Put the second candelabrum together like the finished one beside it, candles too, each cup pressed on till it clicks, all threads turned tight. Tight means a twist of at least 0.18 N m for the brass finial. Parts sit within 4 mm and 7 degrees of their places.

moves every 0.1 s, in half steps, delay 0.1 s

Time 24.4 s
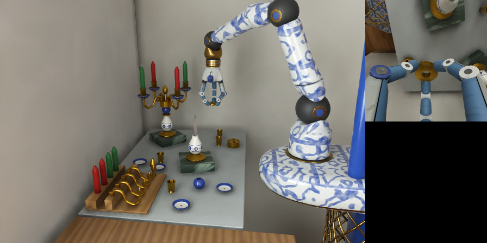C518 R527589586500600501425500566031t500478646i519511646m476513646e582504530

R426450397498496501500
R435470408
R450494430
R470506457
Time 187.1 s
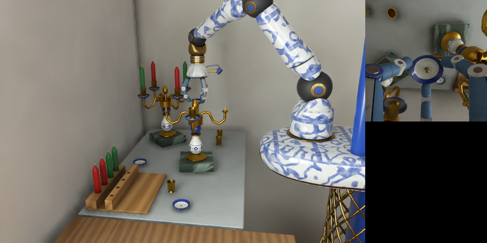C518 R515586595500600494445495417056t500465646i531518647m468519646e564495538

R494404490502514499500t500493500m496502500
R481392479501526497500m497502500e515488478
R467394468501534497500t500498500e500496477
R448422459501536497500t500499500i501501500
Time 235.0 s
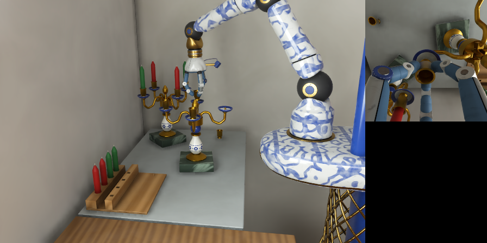C518 R514582595504600499434502425021t500481646i515509645m484509646e575492551

Rt500527484i469482475
hold
hold
R502512499500500504500
R502526496498500508500
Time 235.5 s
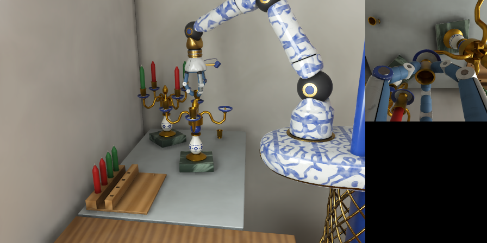C518 R514583595504600499434502425020t500481645i515509645m484509646e575492551

R504534495t500528483i468480473m535480472
R501542497t500532479i465479469m538479466
R498532497t500535476i463478465m541477461
R501516497t500536474i462478464m541476459
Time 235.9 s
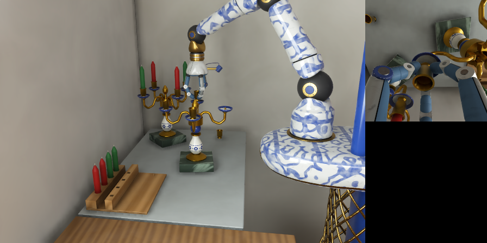C518 R514588594500600498434499425018t500482645i513507643m485509645e575492552

R502498499t500535475
R500490500
hold
R501494502
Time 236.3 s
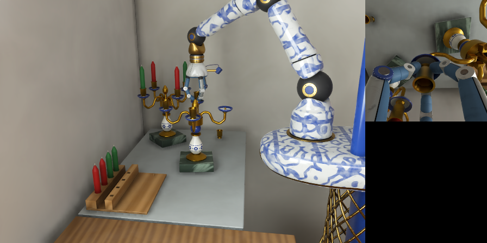C518 R514587594500600498434499425018t500482645i514507643m485509644e575492552

hold
hold
R500498500505500501500t500528483i469483476m533479473
R499498498509500504500t500510495i488493494m513492493
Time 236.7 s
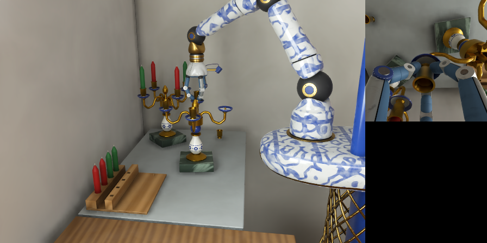C518 R514587594500600499434500425018t500482645i514507643m485509645e576492551

R499498498507500505500t500499500i500500501m500500501
R500498500t500499500i501500500m500501500
Rt500499499i501500499m499501499
R501496502t500499499i501500499
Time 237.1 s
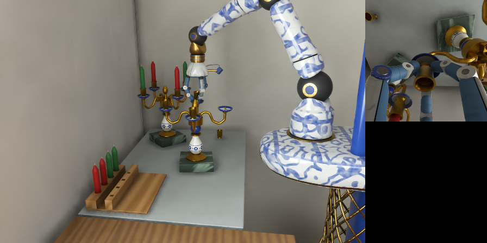C518 R514587594498600503434501425024t500479645i516508645m483511646e577491550

R500482500i500500499m499500499
R500468500t500499500
R500474500
hold
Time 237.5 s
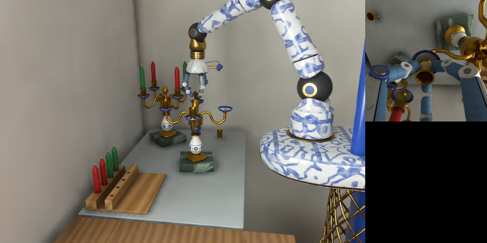C518 R514583594498600503434501425026t500477645i517509644m481511645e578490549

Rt500501500
Rm501499500
Rt500502500i496500500m504497499
Rt500513495i483492492m518489491
Rt500523488i472485481m529483480
Rt500526485i469483476m532482476
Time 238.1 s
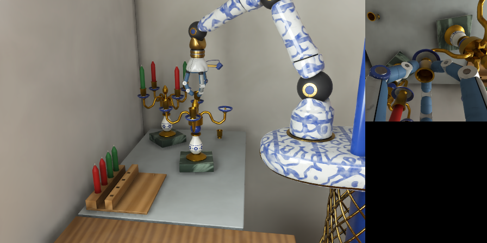C518 R514583594498600503434501425022t500479645i515508644m483510645e578490549

Rm531482476
Rt500525485i470483476
hold
hold
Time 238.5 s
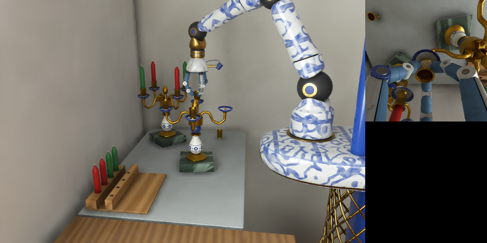C518 R514583594498600503434501425021t500480644i515508644m484510645e578490549

R500508500
R500520500499500503500
R501534497
R501542497t500527483i467481471m534479471
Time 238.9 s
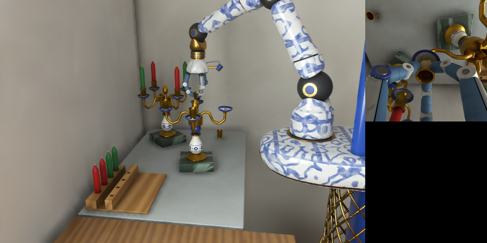C518 R514585594497600503434500425020t500481644i515508643m484510644e578490550

R499536498t500530480i464479467m537478466
Rt500532478i463480466m538477464
R499506498m537478465
R499500498m537477466
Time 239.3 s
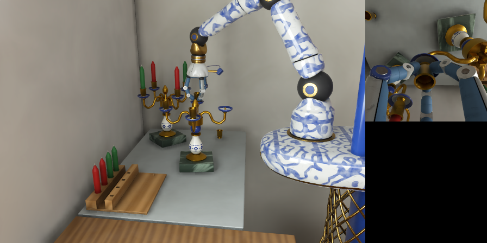C518 R514587594497600503434500425019t500481644i514506642m485510643e577491550

R499500498
hold
R500502500
hold
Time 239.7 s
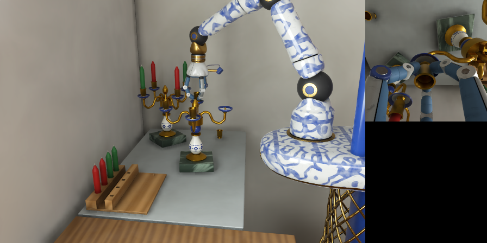C518 R514587594497600502434500425019t500481644i514506642m485510643e577491550

hold
R499498498502500499500
R500492496506500499500
R500490496509500499500
R500492496507500500500
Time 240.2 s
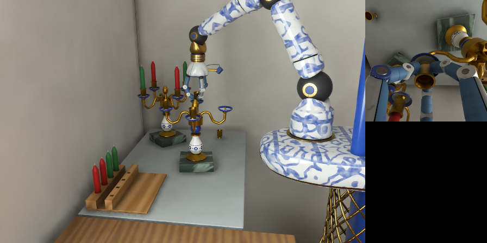C518 R514586593497600505434502425019t500481644i514506642m485510643e578490548

R501496497504500500500
hold
R500498500
hold
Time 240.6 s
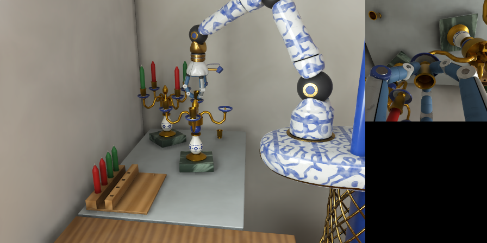C518 R514585593497600508434504425019t500481644i514507642m485510643e578490547

R500498500497500499500
R498492504487500498500
R495488507478500499500
R497490506484500500500
hold
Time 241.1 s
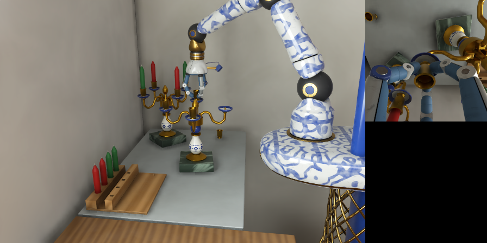C518 R513584593498600498434498425019t500481644i514507642m485510643e577491551

R501500502
R501504502
R501508502i463481467m537476465
R500510500
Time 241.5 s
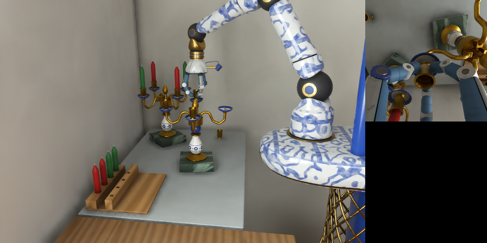C518 R514585594498600497434497425019t500481644i514507642m485510643e577492552

R500516500
R501524497
R500534496
R500544496
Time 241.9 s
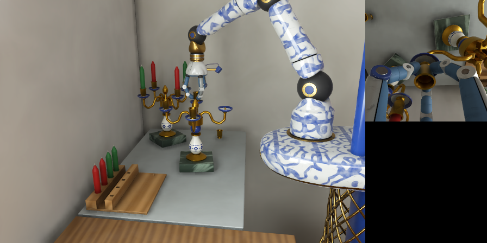C518 R514587594498600498434497425019t500481643i514507642m484510643e576492552

R500540496
R500522496
R497516495
R495508496
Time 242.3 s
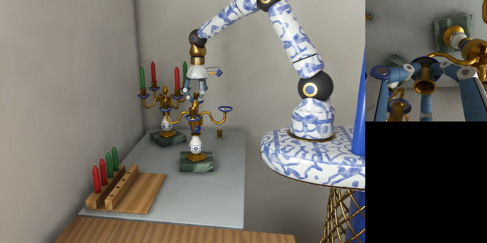C518 R514590594498600498434497425017t500483642i513508642m484509643e575492553

hold
R498508497
hold
hold
R497500495502500499500
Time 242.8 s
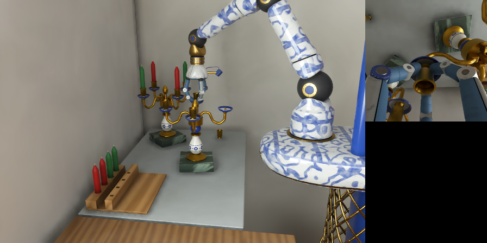C518 R514590594498600498434497425017t500483642i513508642m484509643e575492553

R496492493504500500500
R498490492506500499500
R499492491507500500500
R500494496504500500500
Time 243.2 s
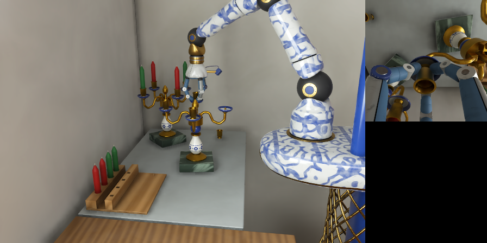C518 R514588593498600502434500425018t500482643i513508642m484509644e576491550

hold
hold
R499500498
hold
hold
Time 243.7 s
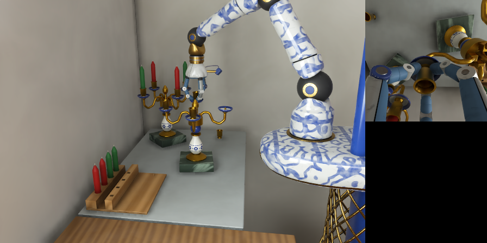C518 R513588593499600503434501425018t500482642i513508642m484509644e576491550

R501504502494500501500t500516491i479488486m523487485
R500508504489500502500t500501500i499500500m501500500
R500506504491500501500t500499500i500501500m499500500
R500498500t500499500i501501500m499501500
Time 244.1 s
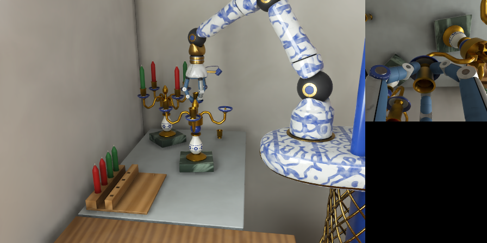C518 R514589594498600497434497425022t500480643i514508643m482510644e575492552

R501478497502500499500i501501500m499501500
R499454498506500499500t500499500i501501500
R500436500509500499500t500499499
R503432501507500500500t500500499i500500499m500500499
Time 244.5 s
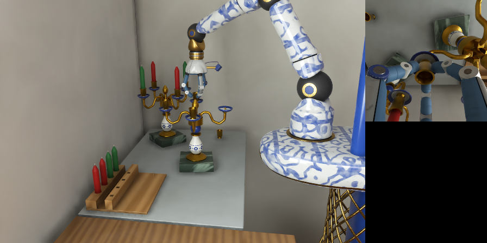C518 R513581593499600501434500425027t500477644i516510643m480511645e578490549

R511444515504504500500
R522464534502510499500t500498502i505503502m497502501
R535498560500524500500t500496503i507504503m495503502
R547532577497540499500t500495503i507504503
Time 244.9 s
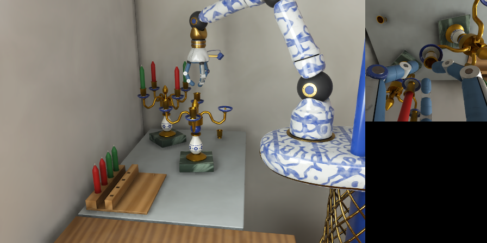C518 R518573600499600503428501431031t500476645i519511644m479512645e580489549

R552560585497552499500t500496502i505503502
R551576584498558501500t500497501m498501501e478524538
R548584578498560501500i502501501
R546588575500560500500
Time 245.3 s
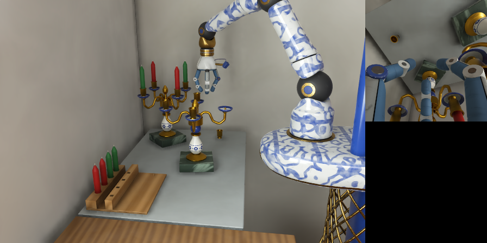C518 R528588617499600501407500464040t500472646i524514646m476514646e576494558

R544592572500560500500
R542596568500560500500
R540598565500560500500
R538602561500560500500
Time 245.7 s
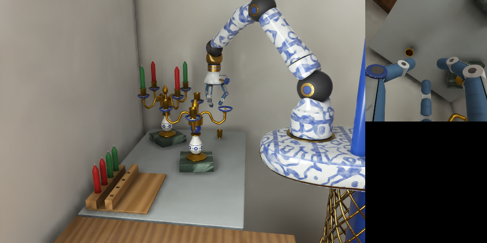C518 R537608631500600500400500507041t500471647i525514647m475514647e571504569

R534604554500556500500
R529602546500548500500
R518586531500532500500
R510564517501516502500
